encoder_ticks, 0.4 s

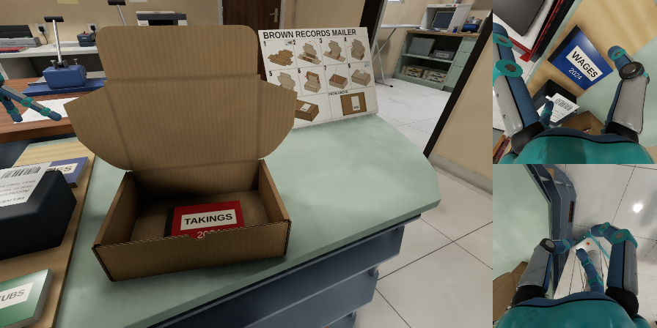R joints 65 68 -63 101 -95 77 44, 497 -307 927, 14 10 -99, -99 -4 -14, 10, tips 0 -12 123, 39 0 123, 0 12 123, -97 0 107. L joints 42 89 -57 85 -84 72 40, 405 579 869, -1 -2 -100, 82 57 -2, 116, tips 0 65 123, 96 0 109, 0 -64 123, -96 0 108. Torso joints 440. Base. Head 17 33. Camera 161 26 1052, 80 24 -55, 29 -96 0
2792,2819,1336,3198,971,2927,2551,10,0,-12,123,39,0,123,0,12,123,-97,0,107,2524,3064,1401,3016,1094,2868,2503,116,0,65,123,96,0,109,0,-64,123,-96,0,108,440,0,0,2048,2242,2427

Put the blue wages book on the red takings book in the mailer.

2791,2819,1336,3198,971,2927,2551,11,0,-12,123,39,0,123,0,12,123,-97,0,108,2504,2990,1343,2955,1059,2789,2497,116,0,64,122,96,0,109,0,-65,123,-96,0,109,440,0,0,2048,2241,2427
